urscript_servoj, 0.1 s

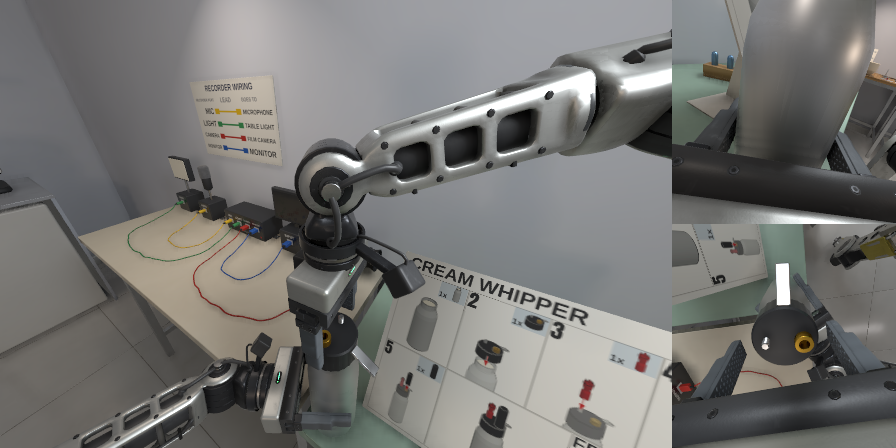R joints 126 20 -109 114 -61 73 27, 334 -32 232, 0 0 -100, -83 56 0, 87. L joints 32 36 -67 96 -36 44 -105, 331 -48 80, -15 -99 1, -99 15 0, 78. Torso joints 478. Base. Camera 131 -11 499, 88 -11 -47, -12 -99 0
servoj([2.1954, 0.3510, -1.8987, 1.9869, -1.0566, 1.2821, 0.4799]) # right
rq_move(54) # right
servoj([0.5582, 0.6225, -1.1704, 1.6839, -0.6202, 0.7747, -1.8272]) # left
rq_move(75) # left
set_torso([0.478])
set_base([0.000, 0.000, 0.0000])

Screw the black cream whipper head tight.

servoj([2.1606, 0.3491, -1.9036, 1.9997, -1.0981, 1.2672, 0.3132]) # right
servoj([0.5607, 0.6242, -1.1719, 1.6878, -0.6200, 0.7722, -1.8212]) # left
rq_move(98) # left
set_torso([0.477])
set_base([0.000, 0.000, 0.0002])
